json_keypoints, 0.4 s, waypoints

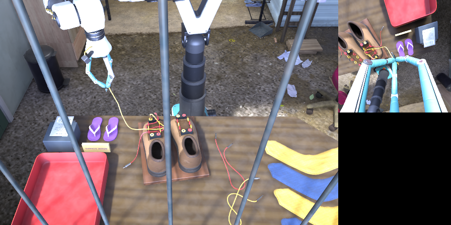R 434 -429 1115, 0 1 -100, -83 -56 0, 1, tips 0 -5 199, 8 5 199, -6 3 199. Base. Camera 1298 -304 1835, -69 8 -72, 14 99 -2
{"arm": {"points": [433.6, -430.2, 1235.2, 442.3, -423.5, 1115.2, 424.9, -435.5, 1115.1], "thumb": [0.0, -4.5, 198.5], "index": [8.3, 5.0, 198.9], "middle": [-6.0, 3.0, 198.5]}, "base": [0.0, 0.0, 0.000]}

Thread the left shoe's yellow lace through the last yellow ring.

{"arm": {"points": [412.2, -465.1, 1230.0, 417.4, -457.4, 1109.9, 405.6, -473.5, 1110.0], "thumb": [0.0, 0.2, 196.8], "index": [1.1, 0.4, 196.5], "middle": [-0.2, 0.4, 196.4]}, "base": [0.0, 0.1, 0.000]}
